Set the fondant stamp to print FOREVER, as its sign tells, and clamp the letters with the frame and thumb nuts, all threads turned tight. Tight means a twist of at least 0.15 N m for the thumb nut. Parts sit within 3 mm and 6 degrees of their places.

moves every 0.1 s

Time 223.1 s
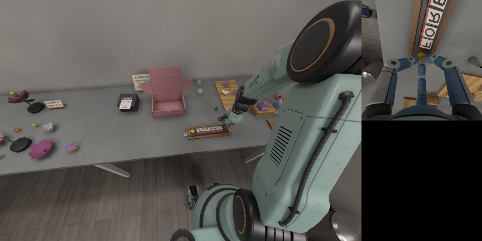C557 R569661346500600500506500600013t500486646i513507646m488507646e559526298 E494557

R500500500500447500500
R500501500500448500500
R500500500499447500500
R500500500499447500500
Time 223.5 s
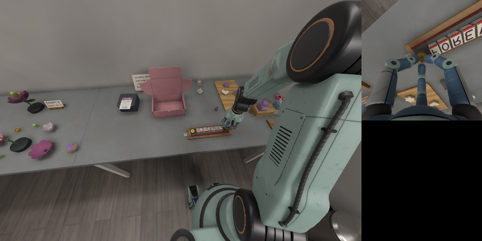C557 R569661346500600500433500574013t500486646i513507646m487507647e559526298 E494557

R500500500500447500500
R500500500500446500500
R500500500500447500500
R500500500500447500500
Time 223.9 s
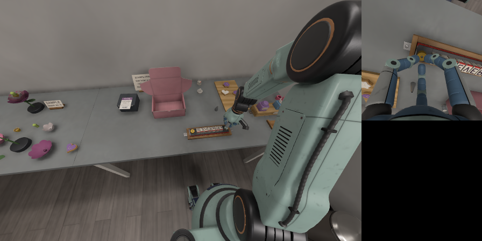C557 R569661346500600500400500503013t500486646i513507646m487507647e559526298 E494557

R500500500499450500500
R500500500499469500500
R500500500500489500500
hold
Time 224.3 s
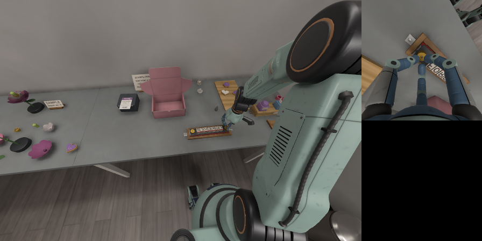C557 R569661346500600500406500465013t500486646i513507646m487507647e559526298 E494557

hold
hold
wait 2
R500504500
R499508500
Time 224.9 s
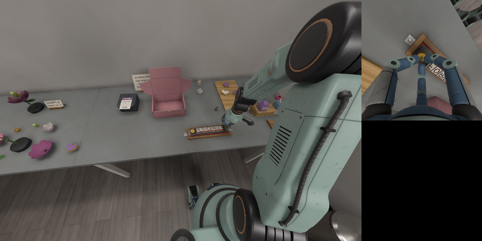C557 R569663346500600500406500465013t500486646i513507646m487507647e559527299 E494557

R499509500
R500509500
R500509500
R500509500
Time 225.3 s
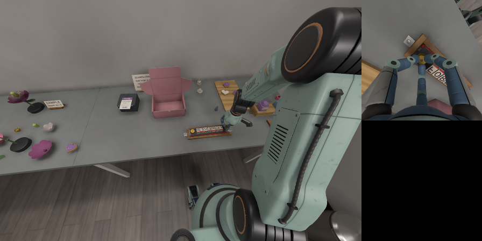C557 R569666346500600500406501465013t500486646i513507646m487508646e559529301 E494557

R500512500i500500501
R500515500500502501500t500499501
R499515499499512501500t500501500i497499500m504497499
R498515498499522500500t500504499i494497498m507496497
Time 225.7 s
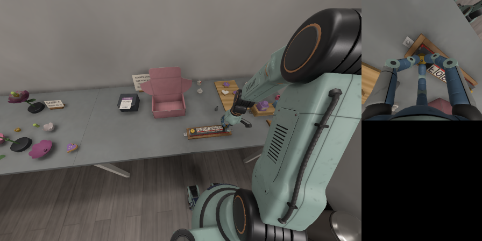C557 R569666347500600501403500477012t500487645i514506645m489508646e559529302 E494557

R497515498499526500500m506495497
R497515497499527501500t500504499i492499498m506494497
R496515497499528501500t500504499i491500498m506494497
R495515496499529501500t500505499i489500497m506492496
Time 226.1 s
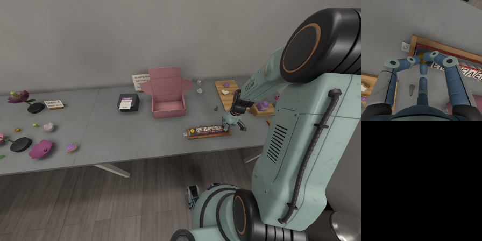C557 R568666347501600501402501517012t500487645i517501645m492509645e559529302 E494557

R494515496499529501500t500507498i487500496m506491495
R493515495499527502500t500508497i484501495m506492495
R492515494499518502500t500509497i482502495m507492495
R492515494t500510496i481502494
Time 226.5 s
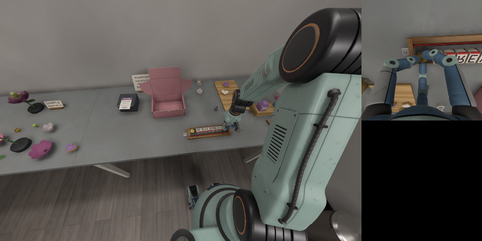C557 R568666347502600501411501545012t500486645i519498644m493507644e558529302 E494557

Rt500511496i480502494m509492494
Ri479501493m510491493
R492515494499503502500t500513495i478501492m511491492
R492515495499510502500i477500491m512490491
R492515496499519503500t500514494i476500490m513490491
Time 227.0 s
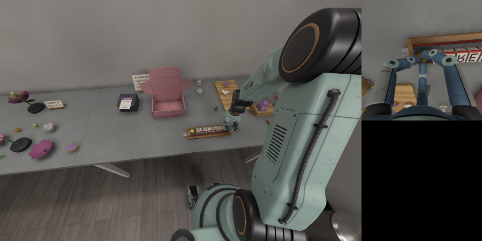C557 R568666347503600501414502550012t500486645i519497644m494507644e558529302 E494557

R492515496499523503500t500515494m513489490
R491515497499523503500t500516493i474500489m514488489
R491515497499523502500i473500488m514486488
R491515498500522502500t500517492i472501487m515485487
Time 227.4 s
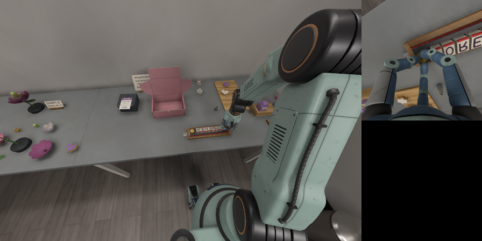C557 R568666348502600500433501575014t500487644i519493644m496510644e558529302 E494557

R490515498500515503500
Rt500518491i470501485m515483486
hold
Rt500519490i469501484m515482485
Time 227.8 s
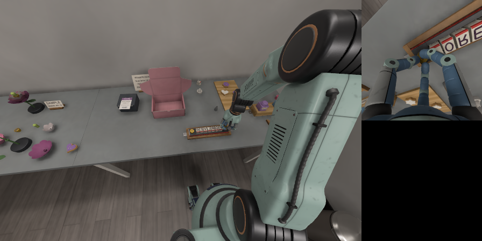C557 R569666348502600500442501581014t500487644i520492644m497511643e558530302 E494557

R489514498500501502500
R491508497500491502500i468500484m516481485
R493502496500479503500
R496501496500469503500
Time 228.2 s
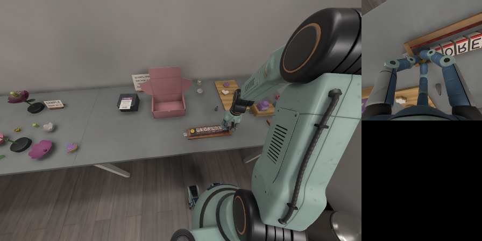C557 R569665346501600500425501566012t500487645i517494644m493509645e558529301 E494557

R499500497499465502500t500519490i471500484m518484484
R500500498499468501500t500517491i475500487m518486486
R501500500500472501500t500514493i480499490m517488488
R500501500500474501500t500511495i484499492m516490490
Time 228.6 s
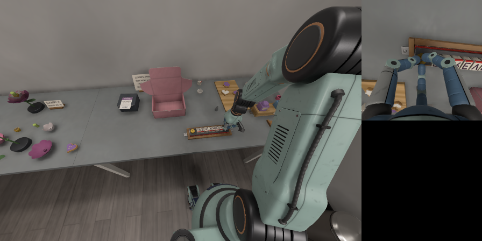C557 R569665346500600500403500525011t500488645i513501645m487507646e559528301 E494557

R500501500499475500500t500509496i486499493m515492492
R500501501499476500500t500507496i488499494m513494493
R500501501500477500500t500504498i492500496m510497495
R500501500500486500500t500503499i493500497m509498496
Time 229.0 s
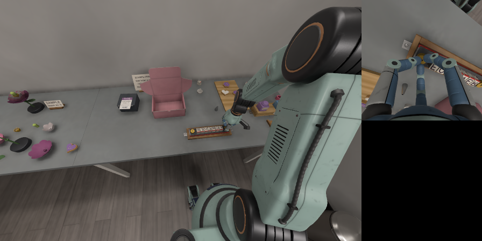C557 R569665346500600500400500491008t500491644i513505646m487504646e559529301 E494557

R500501500500495500500t500501500i494499497m508499497
Rt500494503i499503501m501504501
Rm501505501
Rt500488502i505506501m495508501
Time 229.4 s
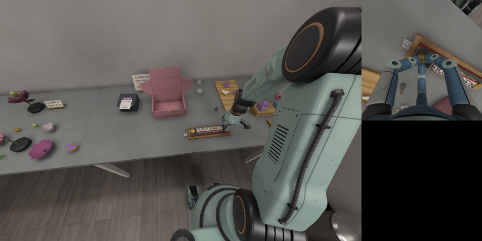C557 R569665346500600500401500489010t500489645i512508646m488508647e559529301 E494557

Rt500484502i508505500m492506500
Rt500485502m493503500
Rt500496500
Rt500501500i501500500
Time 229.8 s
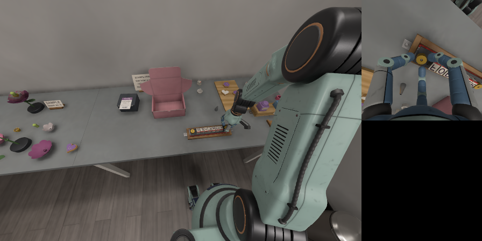C557 R569665346500600500401500489031t500475647i520512646m481512647e559529301 E494557

R500497500t500503500
R500494500
R500492500
R500491499
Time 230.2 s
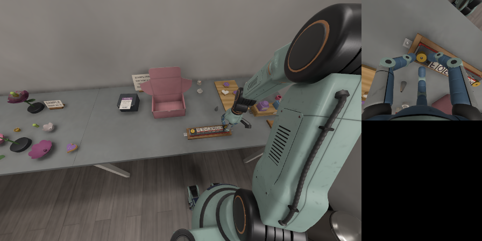C557 R569662346500600500401500489030t500477647i520511646m480512647e559527299 E494557

R500494500
hold
hold
hold
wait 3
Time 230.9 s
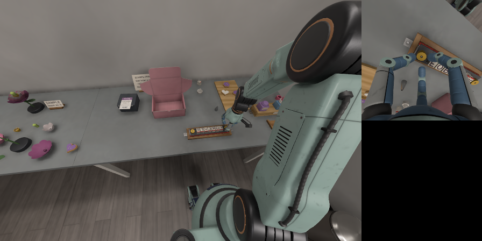C557 R569661346500600500401500489030t500477647i520511646m480512647e559527298 E494557

R500500500500487500500t500505500i496498500m504497500
R500500500500475500500
R500500500500482500500t500506500i496498500m504497500
Rt500505500i496498500m505497500
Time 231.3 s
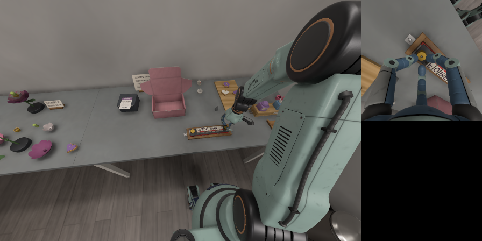C557 R569661346500600500406500466020t500483647i516509646m484509647e559527298 E494557

Rt500501500i500499500m501499500
R500500500500500500500t500508497i491494496m510494495
Rt500501500i498499500m501499500
Rt500506497i493496496m508496496
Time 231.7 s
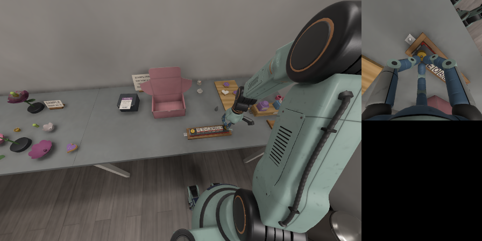C557 R569661346500600500406500465008t500488646i511506645m490506645e559526298 E494557

Rt500497501i502501502m497502502
hold
hold
hold
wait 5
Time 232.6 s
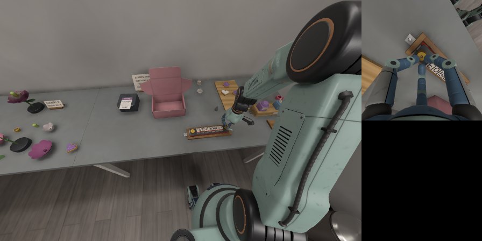C557 R569661346500600500406500466013t500485646i512507647m488507646e559526298 E494557

R500504499
R499507499
R499509500
R500509500
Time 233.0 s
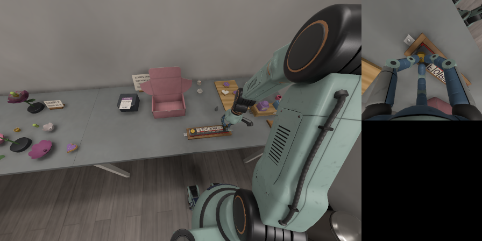C557 R569664346500600500406500466013t500485646i512507647m488507646e559528300 E494557

R500509500
R500510500
R500513500
R500516500500502500500
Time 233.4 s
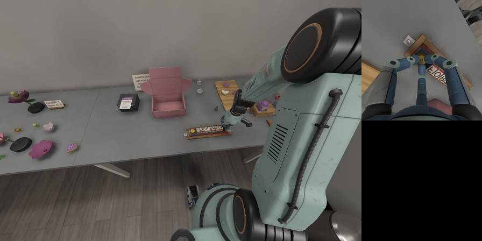C557 R569666347500600501406501466013t500486645i512508645m488508646e559529302 E494557

R499516499499512500500t500501500i497498499m504497498
R498516498499522501500t500503499i494496498m507495497
R497515498499527501500
R497515497499528501500i492498498
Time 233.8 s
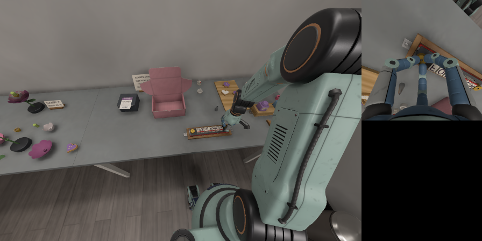C557 R569666347501600501400501492011t500487644i514505644m491508645e559529302 E494557

R496515497499528501500t500504500i491498498m505494497
R495515496499529501500t500505499i489499497m505493496
R494515495499529501500t500507498i487498496m506492495
R493516495499528502500i486498496
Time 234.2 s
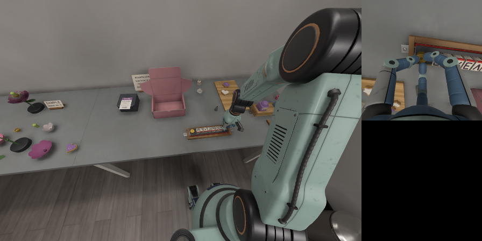C557 R568666347502600501405501532012t500485645i517502645m493506644e558529302 E494557

R493516494499518502500t500510497i484498495m507494496
Rt500511496i482499494m507494495
Rt500512496i481499493m508493494
Rt500512495i480498492m510492493
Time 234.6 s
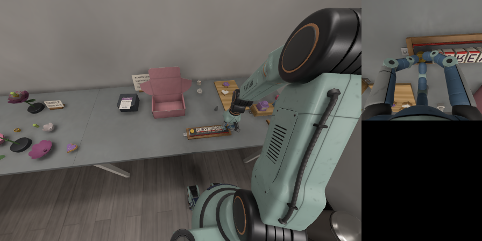C557 R568666347502600501411501545012t500485645i518500645m494506644e558529302 E494557

R493516494499503502500t500513495i479498492
R493516495499511502500t500514494i478497491m512491492
R493516495499519503500t500515494i477497490m512491491
R493516496499523503500t500516493i476497489m513490490
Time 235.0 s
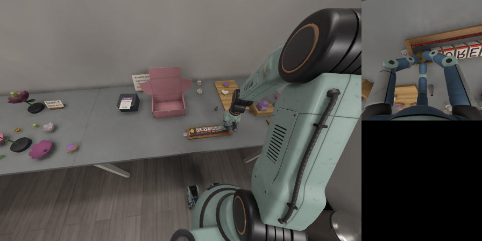C557 R568666348502600501420501560012t500485645i518498645m494507644e558529302 E494557

R493516497499524502500i475497488m514489489
R493515498500523502500t500517492i474497487m515487488
R493515498500521502500t500518492i472498487m515486488
R492515498500514502500i471498486m515485487
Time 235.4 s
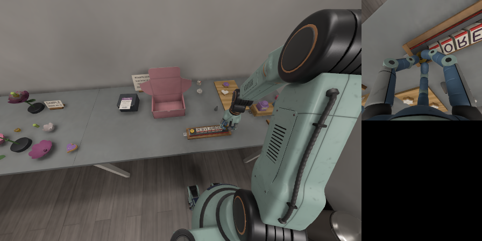C557 R568666348502600500440501580014t500485644i520495645m497510643e558529302 E494557

R491515498500507502500t500519491i469498485m515484487
Ri468498484m515483486
Rt500520490i467497483m516482485
R491514498500501503500
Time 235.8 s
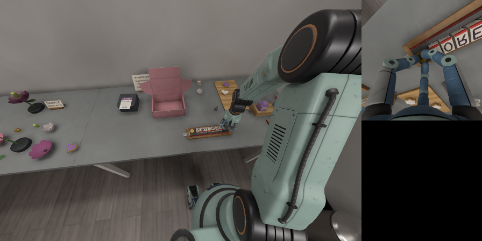C557 R568666348502600500442501581014t500485644i520495645m497510643e558530302 E494557

R492508497500491503500t500522489i466496481m518481483
R494502496500480502500t500522488i465496480m518481482
R497501496500470502500t500523487i465495478m520481480
R500500497500464502500t500522488i468495480m521482481
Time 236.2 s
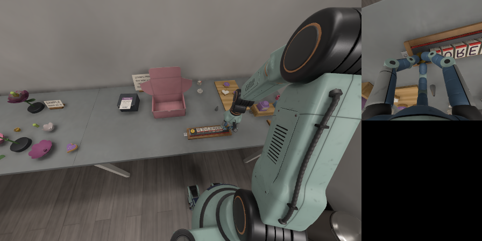C557 R569665346501600500417501555011t500486645i515499645m491508645e559529301 E494557

R501500498500467501500t500519490i473495483m520485484
R501500500500472501500t500517491i477494485m520486485
R501500500499475501500t500514493i481494489m519488488
R500500500499476500500t500511495i484495491m517490490
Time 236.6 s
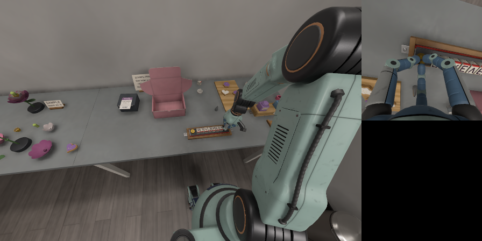C557 R569665346500600500401500516010t500487645i511504646m487506646e559529301 E494557

R500500500500476500500t500509495i487495492m515492491
R500501500500477500500t500507497i490496494m513494493
R500501501500486500500t500505498i493496496m511497495
R500501501500495500500t500503498i494496496m510499496
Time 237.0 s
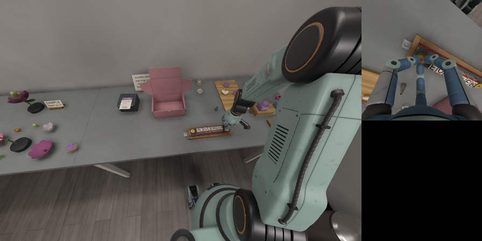C557 R569665346500600500401500490010t500487646i511507646m487503646e559528301 E494557

Rt500502499i495497497m508500497
R500501500t500501499i497497498m506500498
Ri497498498m505500498
Rt500498500i499499499m502502499
Rt500494501i504502500m497505500
Rt500491502i508504501m492507501
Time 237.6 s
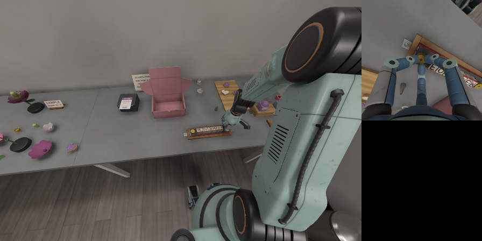C557 R569665346500600500401500489015t500483646i513508646m487507646e559529301 E494557

Rt500492501
Ri505503501
hold
hold
R500499500
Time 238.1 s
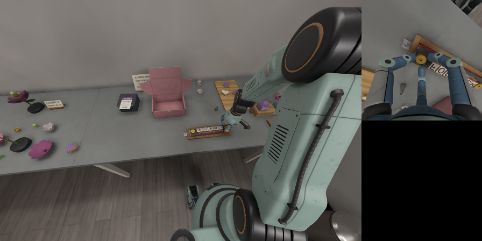C557 R569665346500600500401500489030t500477646i520511647m480511647e559529301 E494557

R500497500
R500495500
R500492500
R500491499
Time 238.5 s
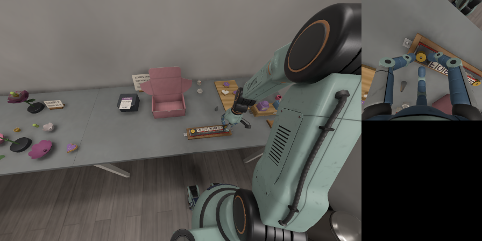C557 R569662346500600500401500489030t500477646i520511647m480512647e559527299 E494557

hold
R500499500
hold
hold
R500500500
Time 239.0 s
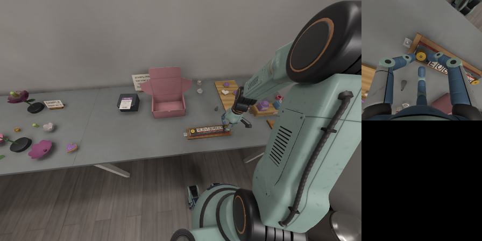C557 R569662346500600500401500489030t500477646i520511647m480512647e559526298 E494557

hold
hold
R500500500500486500500t500505500i495497500m505497500
R500500500500475500500
R500500500500482500500t500505500i495497500m505497500
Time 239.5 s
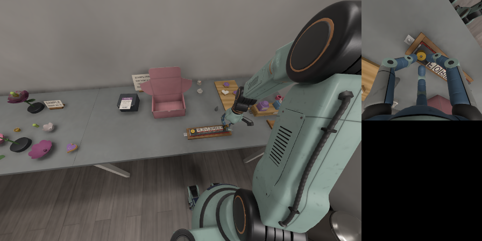C557 R569661346500600500405500468021t500481647i516509647m484509647e559526298 E494557

Rt500505500i496498500m504498500
R500500500500499500500t500507497i490494495m510494495
Rt500502500i498499500m502499500
Rt500507496i490494494m511494494
